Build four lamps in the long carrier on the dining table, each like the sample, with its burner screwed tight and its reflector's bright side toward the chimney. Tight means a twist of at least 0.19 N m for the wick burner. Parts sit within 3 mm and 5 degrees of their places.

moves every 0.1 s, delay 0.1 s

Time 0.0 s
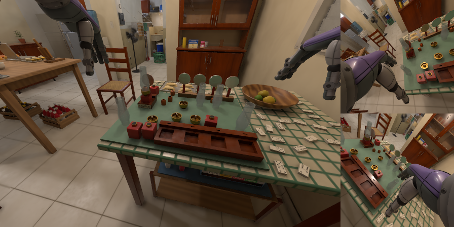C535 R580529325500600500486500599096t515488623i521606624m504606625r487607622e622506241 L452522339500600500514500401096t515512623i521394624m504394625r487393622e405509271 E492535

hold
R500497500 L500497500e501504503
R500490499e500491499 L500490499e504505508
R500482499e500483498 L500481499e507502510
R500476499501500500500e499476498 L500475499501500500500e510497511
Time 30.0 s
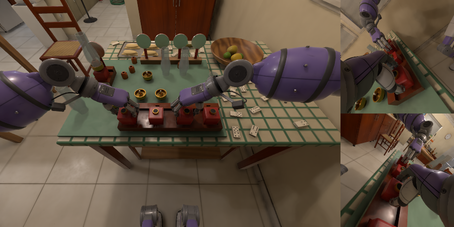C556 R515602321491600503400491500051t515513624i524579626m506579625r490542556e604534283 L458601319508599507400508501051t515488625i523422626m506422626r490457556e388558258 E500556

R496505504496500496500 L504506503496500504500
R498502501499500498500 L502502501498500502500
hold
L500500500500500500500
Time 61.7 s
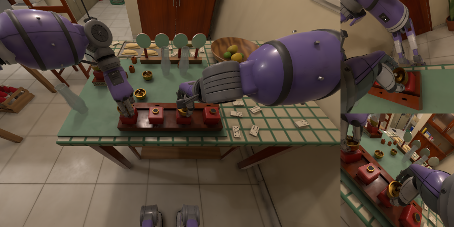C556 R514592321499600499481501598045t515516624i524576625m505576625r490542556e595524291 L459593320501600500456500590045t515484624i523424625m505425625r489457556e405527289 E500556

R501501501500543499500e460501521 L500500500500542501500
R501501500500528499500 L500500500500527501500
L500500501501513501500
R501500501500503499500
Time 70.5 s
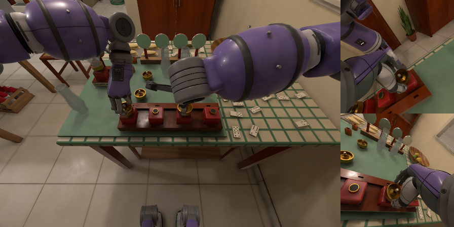C556 R514588321499600500534500594052t510512624i525579625m506579626r489543556e580526299 L460587321500600500505500600052t521487624i524419626m505422625r490457556e416525295 E500556

R479491516500485500500t504488500i499514500m500514500r501497506 L487483521500467500500t496508500i500492500m501491500r500503506
R469500523500478500500t503486500i499515500m500516500r501498507 L482487527500458500500t496505500i500496500m501494500r500502507e487497493
R463507527500473500500t502489500i500512500m500512500r500499505 L481489529500455500500t497501500r500501505e486495491
R459511529500471501500r500500504 L482489529500455500500r500500504e485496489
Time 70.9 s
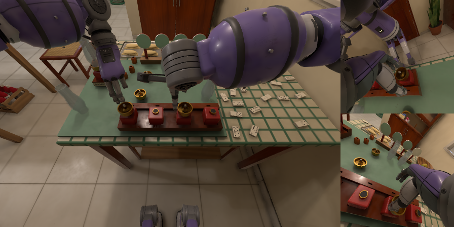C556 R504586328500600499510501600082t514498624i524595626m506596626r490540563e577522300 L454579330500600500458500591069t517496625i524411626m506412625r490460563e412522293 E500556

R458512531500469501500 L481488529500454500500e484498489
R457512531500469501500 L481488529500454500500e482499486
R456511532501468501500t501500500 L481488530501454500500e482496485
R457512531501468501500 L482489529501455500500e483494485
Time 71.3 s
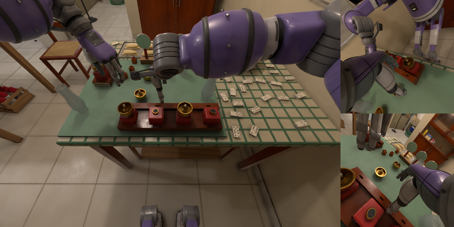C556 R486590341500600499467501594091t514494624i524600626m506600626r490540566e569525303 L446574342500600499411500545069t515495625i524411626m506412625r490460566e406521288 E500556

R458511531501469501500 L482487529501454500500e483493485
R460513529500471501500 L482489528500455500500e484494484
R464514526500474501500 L483491526500458500500e487493486
R475517519501482501500 L485491523501464500500e490491488
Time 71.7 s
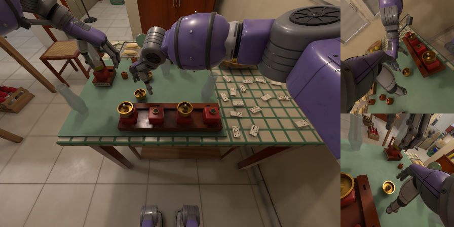C556 R469595353500600499430501571091t515494624i524600626m506600626r490540566e555529305 L439569354500600499402500481069t515495625i524411626m506412625r490460566e399519283 E500556

R486521510501490501500 L489492518501470500500e493490491
R494519504 L492494513501478500500
R498513501 L495496508501487500500
R500508500 L497499504500494500500
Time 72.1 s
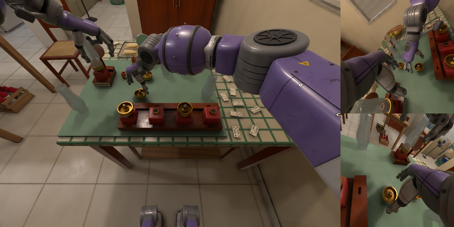C556 R464602357500600499421500562091t515494624i524600626m506600626r490540566e545537305 L434567361500600500417500445069t515495625i524411626m506412625r490460566e396515279 E500556

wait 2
L501500500500500500500
hold
R500501500t500503500i500498500m500499499 Lt500503500i500497500m500496500
R500510500t500509500i500493500m500493499 Lt500508500i500492500m500491500
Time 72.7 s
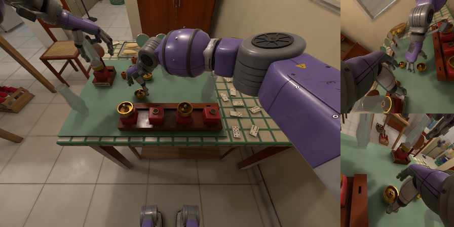C556 R464603357500600499421500562091t515494624i524600626m506600626r490540566e545538305 L434566362500600500419500442069t515495625i524411626m506412625r490460566e396515279 E500556

R500520500500499500500t500513500i500489500m500489500 Lt500510500i500490500m500489500
R500522500t500512500i500489500m500488500
R500516500t500512500i500489500m500488500
R500509499t500513500i500489500m500488500
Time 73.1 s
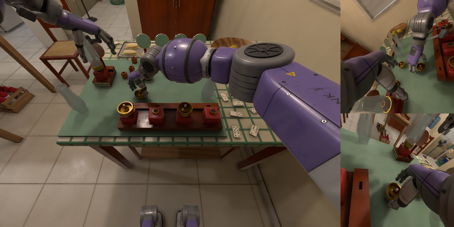C556 R464610357500600499421500561065t515507624i524588626m506588625r490540566e544542304 L434566362500600500419500442090t515506625i524401626m506401625r490460566e396515279 E500556

Rt500512500i500489500m500488500
Rt500498500i500488500m500488500
Rt500504499i500497499m500499499
Rt501520497i499493499m500495498r500500498
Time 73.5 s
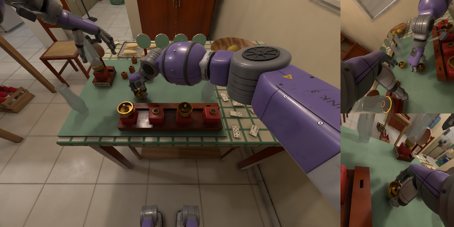C556 R464612357500600499421500561049t515512625i524577626m506576626r490540566e543543304 L434566362500600500419500442091t515506625i524400626m506400625r490460566e396515279 E500556

Rt503536492i498491498m500492497r500500497
R500494500t503534491i498486497m500488496
R502487500500499500500t503534490i498480496m499483495r500500497
R507477497500494500500i498479496m499482495r500500497 L501502501500499500500
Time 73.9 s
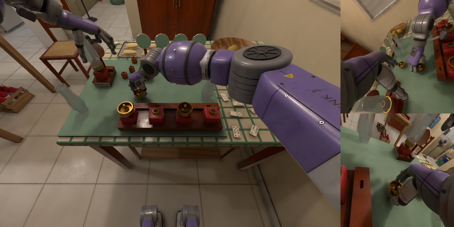C556 R464610357500600499421500561046t515518624i524580625m506578625r490540563e544543304 L434566362500600500419500442091t515506625i524400626m506400625r490460566e396515279 E500556

R514470494500487500500 L504504503500497500500
R525466489500476500500r500500497 L508506506500495500500
R536465484500466500500e538492499 L511509509500493500500
R544469480500459501500e537498497 L515513513500490501500
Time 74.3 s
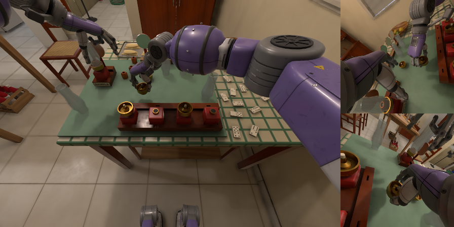C556 R471598354500600500408500539045t515518624i524579625m505577625r490540559e553539305 L436568364500600500422500438091t515506625i524400626m506400625r490460566e397515280 E500556

R547472477499455501500r500501498e531500495 L519516516500487501500
R549476476499452500500e521500496 L523519520501485500500
R548479476499453500500e514496497 L525521522501483500500
R550481476499452500500r500501499e510494498 L527524524500481500500
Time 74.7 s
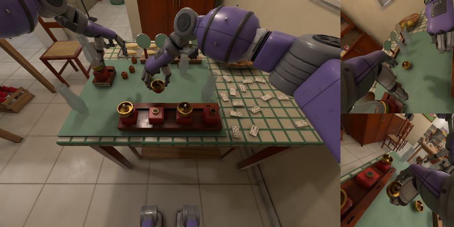C556 R491587345500600500403500477045t515517624i524578625m505577625r490541557e566538303 L444575371500600500435500424091t515506625i524400626m506400625r490460566e402515284 E500556

R551483476499451500500e507493499 L528524525500481500500
R551484476499451500500e507492499 L529525525501481500500e533505522
R550486476499452499500r500501499e509490498 L528525525501481500500e533513521
R551488476500451499500e512487497 L527525524501481500500e535516521
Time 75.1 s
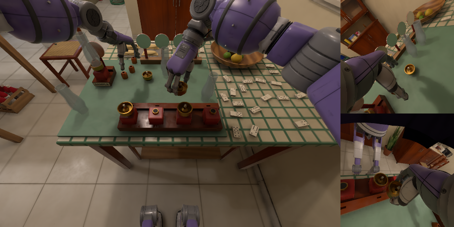C556 R512580335499600500440499420045t515517624i524578625m505577625r490542556e571535302 L456586381500600499458499409091t515506625i524400626m506400625r490460566e414515293 E500556

R551491476500450499500e517476495 L526525523501482500500e538519518
R550498476499452499500e519468493 L523524520501484501500e537520515
R547505477499456499500e519467491 L519523516501487501500e534519512
R537515481499465499500e515477492 L512522511501491500500e526516508
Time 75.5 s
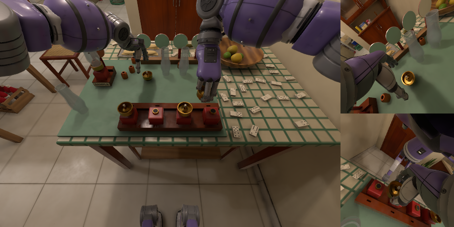C556 R532578325499600501504501400045t515518624i524578625m505577625r490543556e578526300 L466596390500600500481500402091t515506625i524400626m506400625r490460566e429523301 E500556

R525524487499476499500e510495495 L505520505500496500500
R513524494499487499500e503504499 L501514503
R504519498 L500509501
R501510500 L500504500
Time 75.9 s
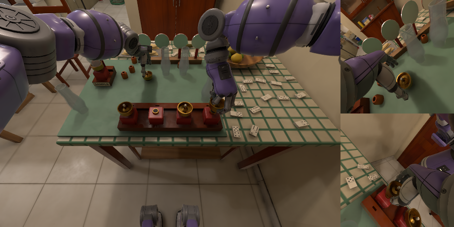C556 R541586321499600500534500406045t515517624i524578625m505577625r490543556e583522298 L469603392500600500487500401091t515506625i524400626m506400625r490460566e437529303 E500556

hold
hold
hold
L500500500500499500500
L500501500t500498500i500501500m500502500
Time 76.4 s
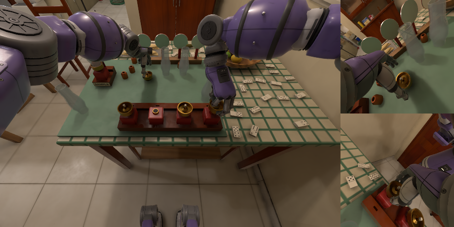C556 R541588321500600499534500406045t515518624i524578625m505577625r490543556e583523298 L468604392500600500487500401091t515506625i524400626m506400625r490460566e437530303 E500556

L500510500t500493500i500507500m500508500
L499520500t500489500i500511500m500512500
L500522500t500489500i500510500m500512500
L500516500t499490500i500509500m500512500
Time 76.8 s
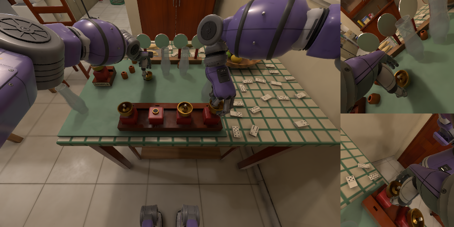C556 R541588321500600500534500406045t515518624i524578625m505577625r490543556e583523298 L468608392500600500488500401077t516499625i524407626m506407625r490460566e438533303 E500556

L501510500t499490500i500510500m500512500
Lt500490500i500510500m500512500
Lt500491500i500510500m500511500
Lt500502500i500503500m500501500
